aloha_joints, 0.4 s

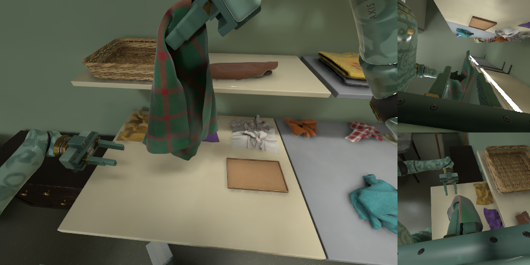R joints 97 14 -46 105 121 -102 28, 400 70 1340, 18 74 -65, 97 -2 25, 2. L joints 8 50 1 94 164 -104 -51, 386 284 1028, 3 -99 -16, 100 3 0, 46. Torso joints 371. Base. Head 6 46. Camera 135 8 1409, 69 7 -72, 10 -99 0
[0.135, 0.876, 0.009, 1.647, 2.856, -1.822, -0.894, 0.42, 1.687, 0.239, -0.807, 1.829, 2.111, -1.780, 0.491, 0.02, 0.371, 0.000, 0.000, 0.000, 0.101, 0.800]

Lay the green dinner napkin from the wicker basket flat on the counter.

[0.099, 0.845, 0.031, 1.672, 2.829, -1.783, -0.910, 0.42, 1.718, 0.258, -0.861, 1.888, 2.014, -1.761, 0.648, 0.02, 0.371, 0.000, 0.000, 0.000, 0.101, 0.801]
